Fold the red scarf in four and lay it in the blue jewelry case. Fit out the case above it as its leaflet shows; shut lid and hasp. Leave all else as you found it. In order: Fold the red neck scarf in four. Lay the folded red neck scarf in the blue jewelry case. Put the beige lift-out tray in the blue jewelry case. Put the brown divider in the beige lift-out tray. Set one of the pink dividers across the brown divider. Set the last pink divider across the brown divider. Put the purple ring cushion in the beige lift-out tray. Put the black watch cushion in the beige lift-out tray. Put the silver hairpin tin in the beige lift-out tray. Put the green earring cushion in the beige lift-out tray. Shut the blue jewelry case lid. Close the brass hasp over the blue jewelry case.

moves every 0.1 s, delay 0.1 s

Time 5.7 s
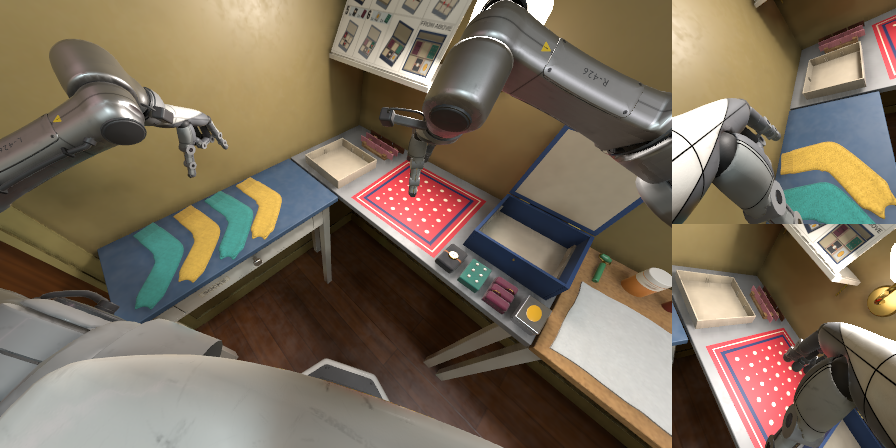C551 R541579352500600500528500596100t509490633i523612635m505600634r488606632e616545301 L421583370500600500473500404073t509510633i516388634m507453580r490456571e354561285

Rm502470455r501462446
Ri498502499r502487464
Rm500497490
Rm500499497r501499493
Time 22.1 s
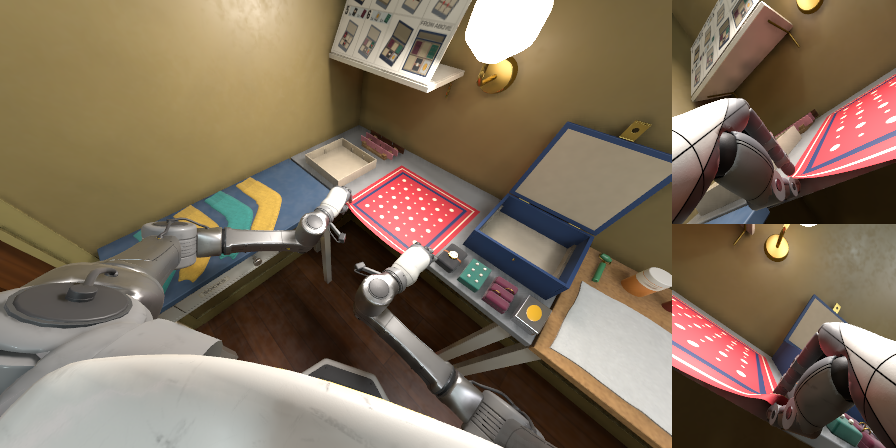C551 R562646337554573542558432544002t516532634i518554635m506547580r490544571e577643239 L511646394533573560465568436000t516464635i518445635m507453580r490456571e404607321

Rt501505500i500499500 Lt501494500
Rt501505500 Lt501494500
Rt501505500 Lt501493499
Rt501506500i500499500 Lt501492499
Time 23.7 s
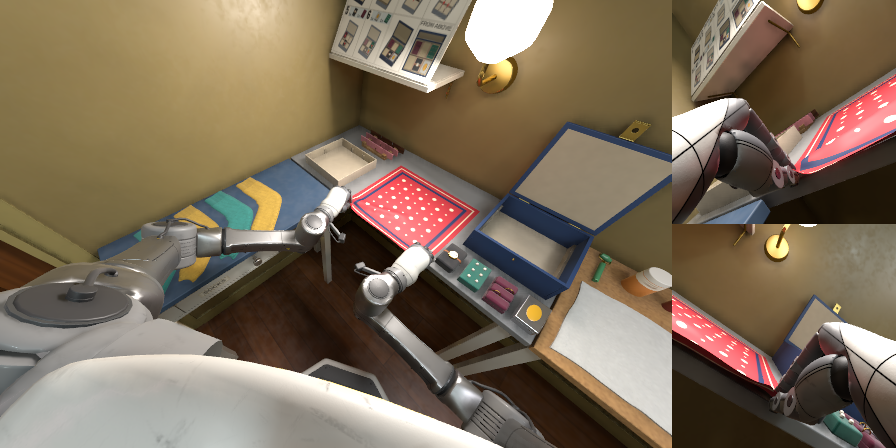C551 R562647337554573542558432544000t517542635i518555635m506547574r490544565e577643240 L511646394533573560465568436000t517456635i519446635m507453571r490455562e404607321

Rt506541478m501500497r500501497 Lt506458477
Rt506542478m500500497r500501497 Lt506458477m500499499r499499499
Rt506542478m500501497 Lt506458477m500499499r500499499
Rt506542478r499501498 Lt506458477
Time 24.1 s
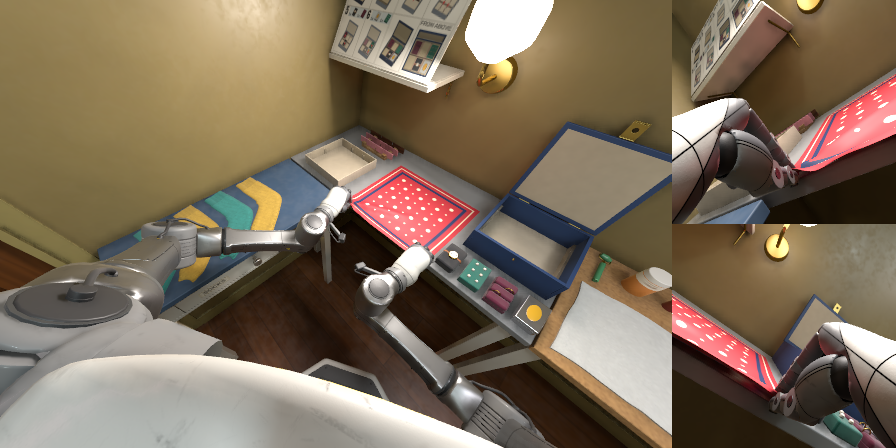C551 R562646337554573542558432544000t517541635i518554635m507547570r490545561e576643240 L511646394533573560465568436000t517456635i519446635m507452568r489454561e404607321

Rt506542478m500501498r499502499 Lt506458477
Rt506542478m500501499 Lt506458477
Rt506542478i508462477 Lt506458477
Rt505542478 Lt506458477
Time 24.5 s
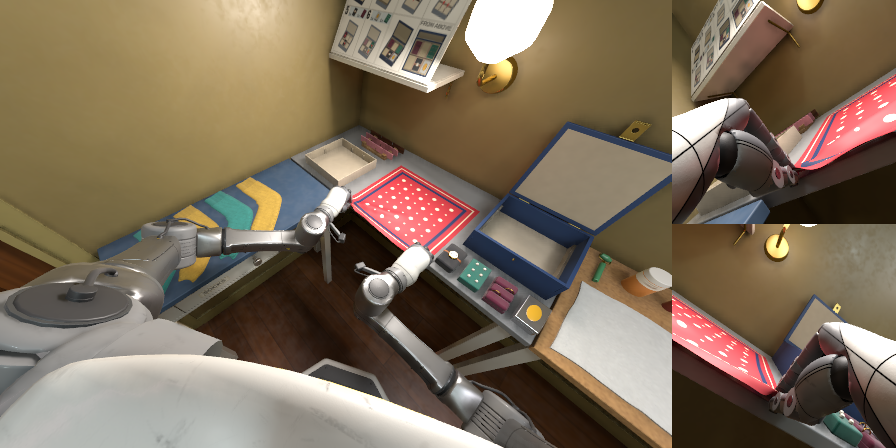C551 R562646337554573542558432544000t517541635i518554635m507548568r489547560e577643240 L511646394533573560465568436000t517456635i519446635m507451568r489454560e404607321

Rt505541478 Lt506458477
Rt505541478 Lt506458477
Rt505541478 Lt506458477
Rt506541478 Lt506458477
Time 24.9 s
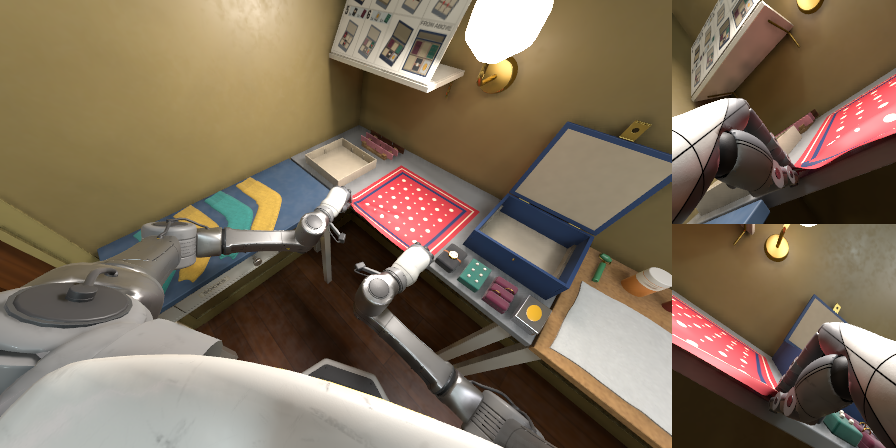C551 R562646337554573542558432544000t517542635i518555635m507549568r489547560e577643240 L511646394533573560465568436000t517456635i519446635m507451568r489454560e404607321

Rt506541478 Lt506458477
Rt506541478 Lt506458477
Rt506541478 Lt506458477
Rt506541478 Lt506458477
Rt506541478 Lt506458477
Rt506541478 Lt506458477
Rt506541478 Lt506458477
Rt506541478 Lt506458477
Rt506541478 Lt506458477
Rt506541478 Lt506458477
Rt506541478 Lt506458477
Rt506541478 Lt506458477
Rt506541478 Lt506458477
Rt506541478 Lt506458477
Rt506541478 Lt506458477
Rt506541478 Lt506458477
Rt506541478 Lt506458477
Rt506541478 Lt506458477
Rt506541478 Lt506458477
Rt506541478 Lt506458477
Rt506541478 Lt506458477
Rt506541478 Lt506458477
Rt506541478 Lt506458477
Rt506541478 Lt506458477
R500497499t506541478 L501497499t506458477
R501494500t506541478 L501493500t506458477
R503487501499499501500t506541478 L503487501499500501500t506458477
R505479503499499502500t506541478 L505479502t506458477e502486512
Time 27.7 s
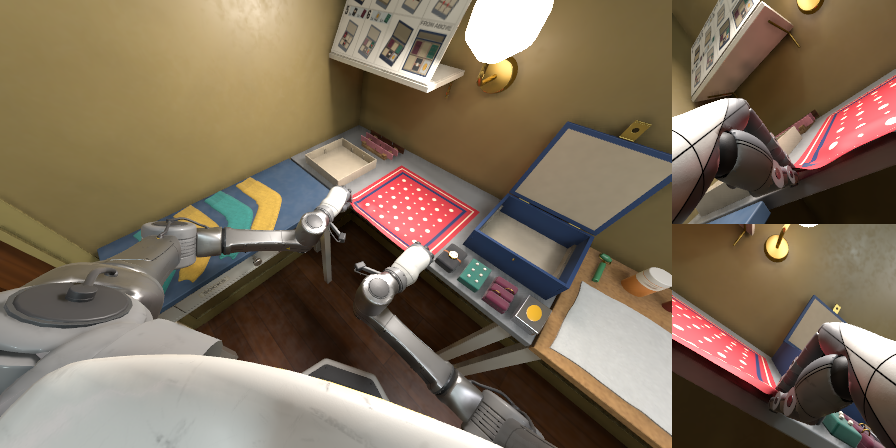C551 R562645337554573542558432544000t517542635i518555635m507549568r489547560e576643240 L511645394533573560465568436000t517456635i519446635m507451568r489454560e404607321

R509470505498499502500t506541478 L509470504498499501500t506458477
R513463508498498502500t506541478e510494517 L513462507498498501500t506458477
R517458510498497502500t506541478e514492521 L516456509497498502500t506458477
R520454512499496502500t506541478 L519452511498497502500t506458477
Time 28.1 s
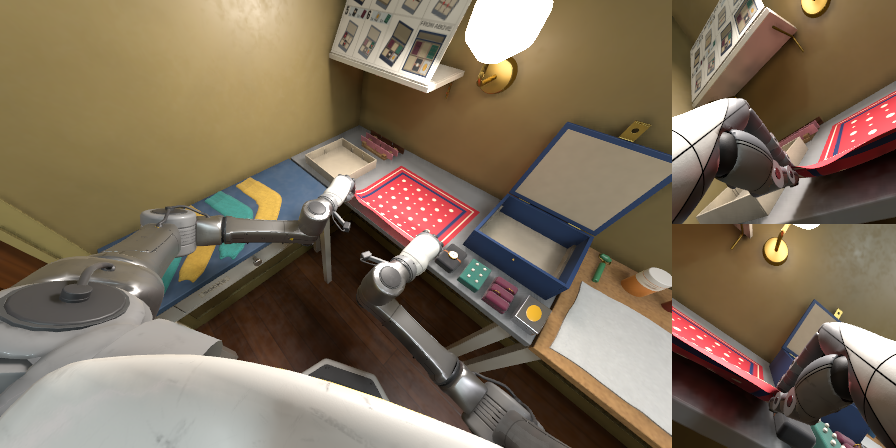C551 R565635339551576541559435548000t517542635i518555635m507549568r489547560e579642244 L514635396531575558465566433000t517456635i519446635m507451568r489454560e406601327

R522451514499495502500t506541478e503494519 L521450511498497502500t506458477e520473526
R523450514499495502500t506541478e500493521 L521450511498496502500t506458477e522471525
R524450513499495502500t506541478 L519449510497496502500t506458477e523469524
R524450513499494501500t506541478 L519450507497496501500t506458477e524471521
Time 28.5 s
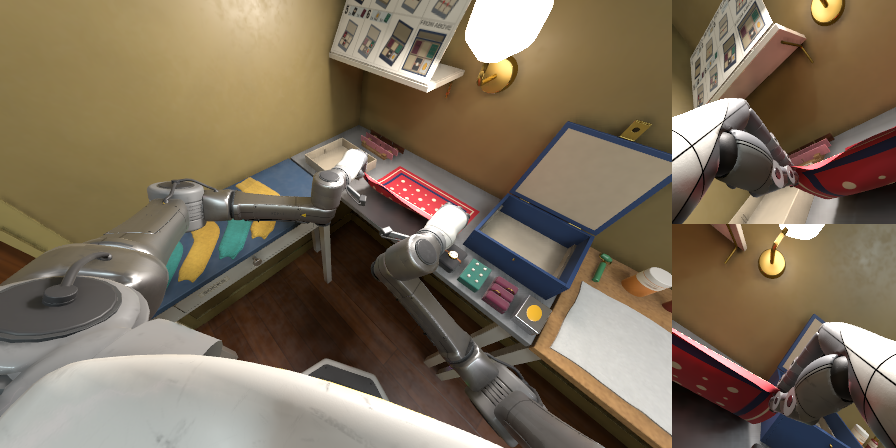C551 R574615345546579542558438553000t517542635i518555635m507549568r489547560e581639252 L522615401527578557466563430000t517456635i519446635m507451568r489454560e413589337

R526451513499492501500t506541478 L518451504497495501500t506458477e525472519
R527452512499491501500t506541478 L515451500496494502500t506458477e526470518
R528452511500491500500t506541478 L513451497495493503500t506458477e525470516
R527452511500490500500t506541478 L513451496495493502500t506458477e526471514
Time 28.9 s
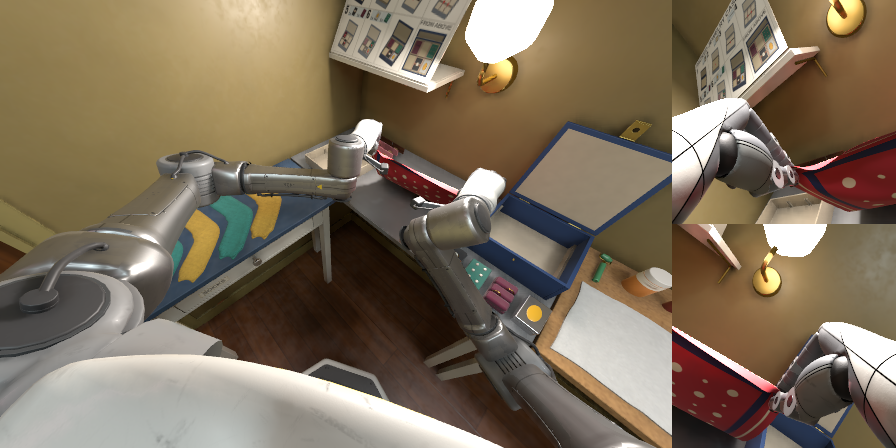C551 R584595351539581544553441561000t517542635i518555636m507549568r489547560e588631264 L528595404522581554470558424000t517456635i519446635m507451568r489454560e422577345

R528453512500489500500t506541478 L513453493496493502500t506458477e529469513
R529455513500489501500t506541478 L511455490496492502500t506458477
R530459513500488501500t506541478 L510458482496491502500t506458477
R532464513500485500500t506541478 L508464472497490501500t506458477
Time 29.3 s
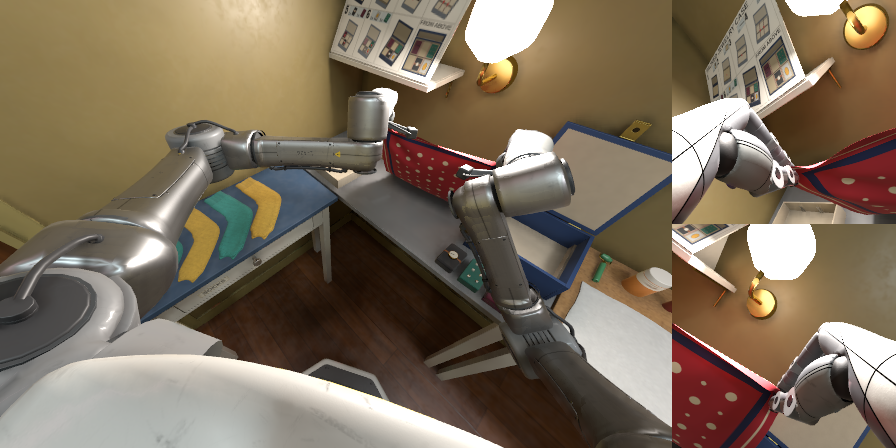C551 R595577357532581549544442569000t517542635i518555636m507549568r489547560e599620274 L533577401515585550477552418000t517456635i519446635m507451568r489454560e432565350

R533471513500483500500t505541478 L507470462499488501500t506458477
R533475515501482500500t506541478 L508475454500487500500t506458477e538486503
R530481515501482500500t506541478 L510480451500487501500t506458477e542486501
R525486514501483500500t506541478 L513486453500489501500t506458477e534449502
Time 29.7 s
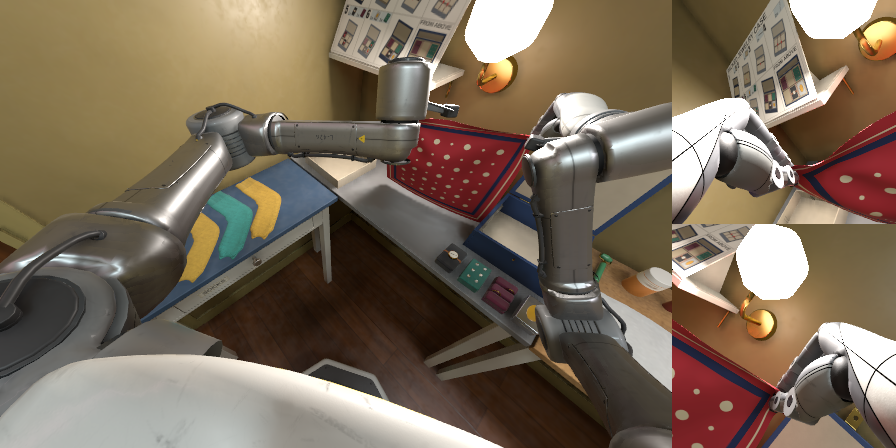C551 R608564364520582554527443577000t517542635i518555636m507549568r489547560e611611275 L536564387507586550490550414000t517456635i519446635m507451568r489454560e445558352

R521491514501485500500t506540478 L514491457499490501500t506458477e526405497
R519495515501484501500t506540478 L514494457499488500500t506458477e533385485
R519498517501482501500t506540478 L517496453499487500500t506458477e548397471
R517501518501482501500t506540478 L522498451499487500500t506458477e559421462
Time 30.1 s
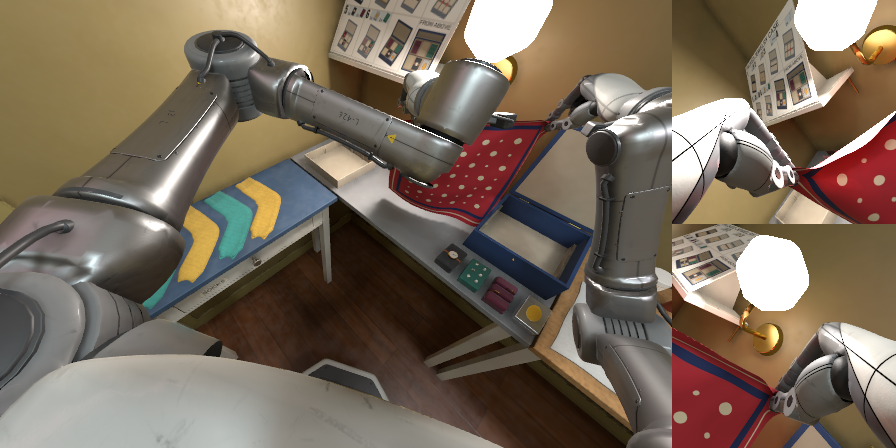C551 R616560370507582557508443582000t517542635i519555636m507549568r489547560e620604271 L542560369499586551503551414000t517456635i519446635m507451568r489454560e459527350

R514503519501482501500t506540478 L526501451498487501500t506458477e562442457
R509505521501483500500t505540478 L528503454498488501500t506458477e563457454
R504506522500483500500t505540478 L529505456498488500500t506458477e561467450
R499507520500486501500t505540478 L528505462499490500500t506458477e553481455
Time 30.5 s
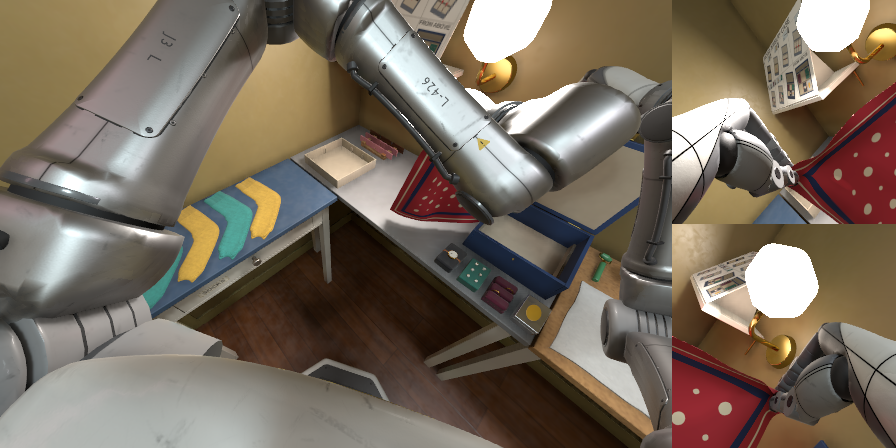C551 R621560379491582557487442580000t517542635i518555636m507549568r489547560e625598271 L552561350490586550518551416000t517456635i519446635m507451568r489454560e483500333

R498506516501488501500t505540478 L525505468499491500500t506458477
R497505512501491500500t505540478 L518503478499494500500t506458477
R497503507500495500500t505540478 L510502487499497500500t506458477e517505489
R497502503t505540478 L503501494t506458477
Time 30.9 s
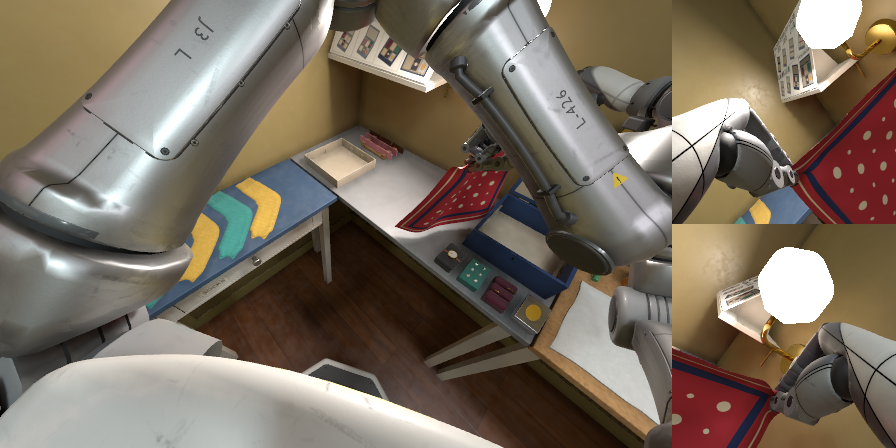C551 R621563386481581555473442576000t517543635i518555636m507549568r489547560e626593275 L562563337483586548528551419000t517456635i518446635m507451568r489454560e501496319

R498500500500499500500t505540478 Lt506458477
Rt505540478 Lt506458477
Rt505540478 Lt506458477
Rt505540478 L499499500500499500500t506458477
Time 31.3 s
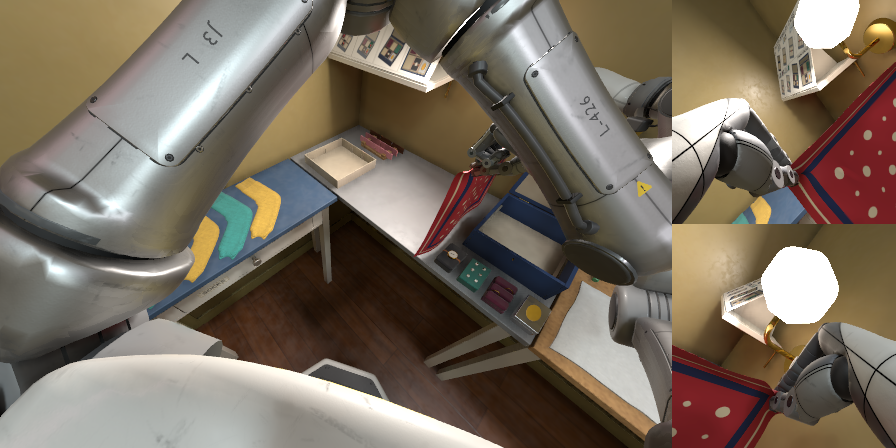C551 R621563387479581555471442576000t517543635i518555636m507549568r489547560e626592275 L563563335483587547529550418000t517456635i518446635m507451568r489454560e503496317

Rt505540478 Lt506458477
R497499499t505540478 Lt506458477
R496499500t505540478 Lt506458477
Rt505540478 Lt506458477
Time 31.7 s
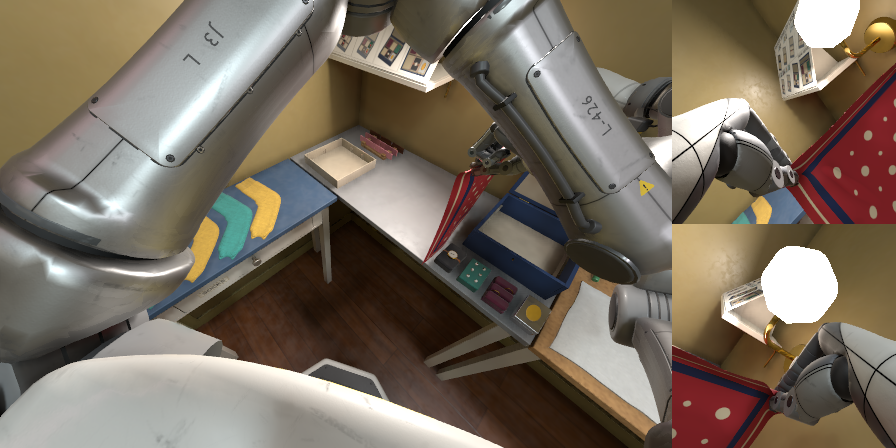C551 R620564387479581555471442576000t517543635i518555636m507549568r489547560e626593275 L564563335482587547529550419000t517456635i518446635m507451568r489454560e503496317

Rt505540478 Lt506458477
Rt505540478 Lt506458477
Rt505540478 Lt506458477
Rt505540478 Lt506458477
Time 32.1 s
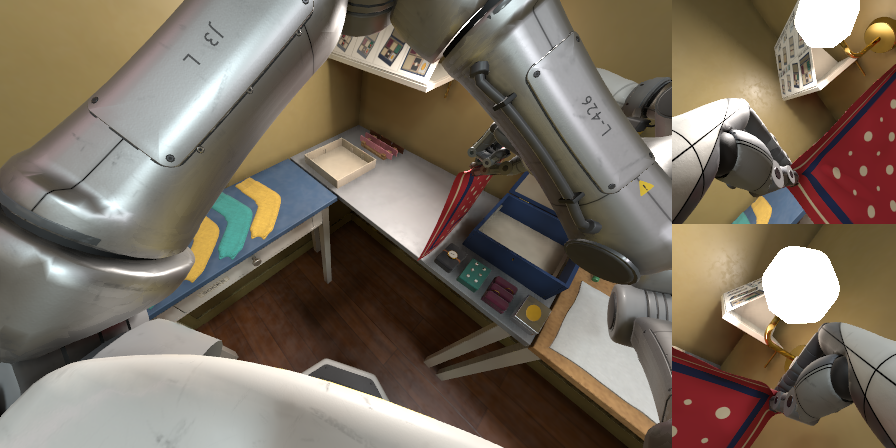C551 R620564387479581554471442576000t517543635i518555636m507549568r489547560e626593275 L564563335482587547529550419000t517456635i518446635m507451568r489454560e503496317

Rt505540478 L498499499t506458477
R493502505t505540478 L493502505t506458477e497496500
R486506512t505540478 L486506513t506458477e492490499
R476511523t505540478 L477511523t506458477e487483498
